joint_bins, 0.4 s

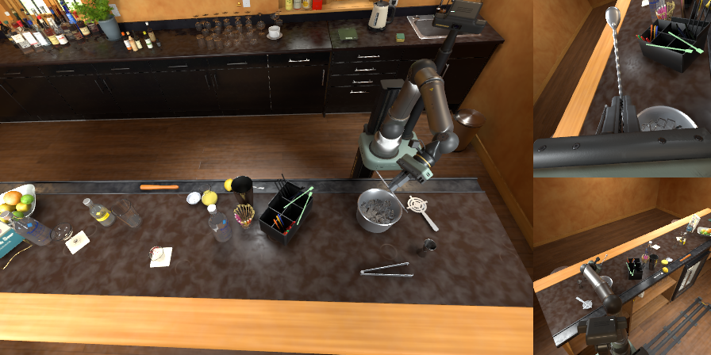R joints 11 6 8 96 -58 55 -78, 569 -191 1350, 43 -72 -55, -90 -29 -32, 3. Torso joints 582. Base. Camera 1129 -562 2167, -60 -8 -80, -3 100 -7

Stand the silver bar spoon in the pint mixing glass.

147 133 110 119 98 95 95 0 128 128 128 128
